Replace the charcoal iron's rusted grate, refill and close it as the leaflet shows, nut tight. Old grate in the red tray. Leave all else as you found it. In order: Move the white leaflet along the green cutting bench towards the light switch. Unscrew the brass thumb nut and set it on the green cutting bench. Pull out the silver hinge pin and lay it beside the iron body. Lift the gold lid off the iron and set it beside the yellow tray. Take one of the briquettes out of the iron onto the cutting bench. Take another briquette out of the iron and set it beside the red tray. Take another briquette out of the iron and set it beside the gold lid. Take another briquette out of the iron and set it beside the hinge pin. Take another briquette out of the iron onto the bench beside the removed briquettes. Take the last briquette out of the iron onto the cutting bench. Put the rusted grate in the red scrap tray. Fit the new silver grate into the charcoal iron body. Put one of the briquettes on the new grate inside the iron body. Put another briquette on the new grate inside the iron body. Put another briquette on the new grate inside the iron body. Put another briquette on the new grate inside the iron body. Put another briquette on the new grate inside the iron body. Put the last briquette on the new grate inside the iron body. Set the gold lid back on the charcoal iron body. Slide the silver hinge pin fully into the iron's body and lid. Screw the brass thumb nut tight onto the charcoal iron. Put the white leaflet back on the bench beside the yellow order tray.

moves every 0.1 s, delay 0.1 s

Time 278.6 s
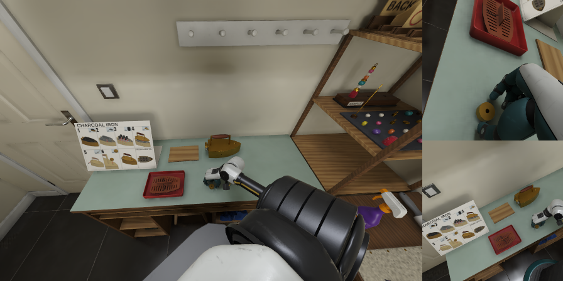C545 R499683345498600493404500528023t515521624i515574626m507544574r490540566l478539559e573619283

hold
hold
Rt500505500i500495500
hold
Rt500505500i500494500
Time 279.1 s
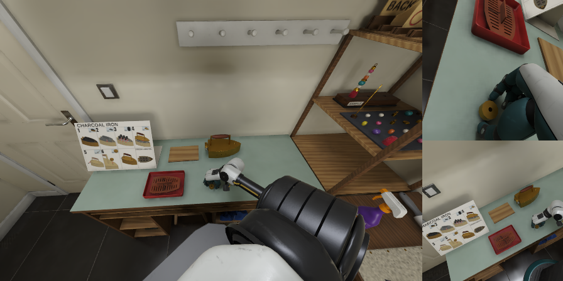C545 R500683345498600493404500528020t515523624i515571626m507544574r490540566l478539559e573619283

Rt500504500i500494500
Rt500504500i500495500
Rt500503499i500496499
Rt501511497i502489496m500500498r500500498l501500499
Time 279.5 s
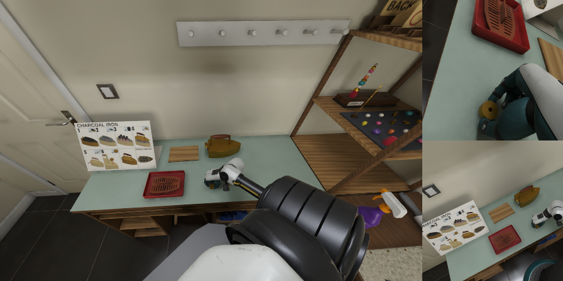C545 R500683345498600493404500528013t515527625i515566626m507544574r490540566l478539559e573619283

Rt502518495i503482494m500500497r500500497l501500497
R499497500m500500497
R499488502500500499500t502520494i503481494m500500497r500500497l501500497
R501479506501499498500i503482494m500500497r500500497
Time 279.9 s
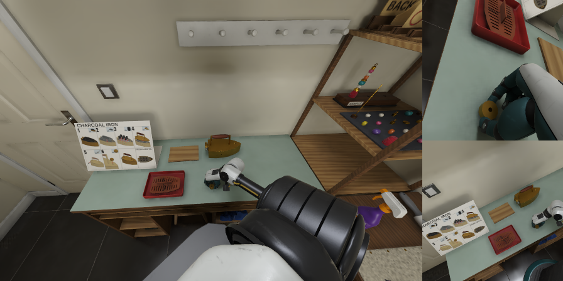C545 R500683345498600493404500528011t515528624i516564625m507544571r490540563l479539557e573618283

R508477517503498496500t502518494i502483494m500500497l500500498
R514480528505497494500t502516495i501485495m500500497r500500497l500500498
R518482535506496493500t502515495m500500497l500500498
R519483537506496492500t502515496i502486496m500500497r500501497l500501498
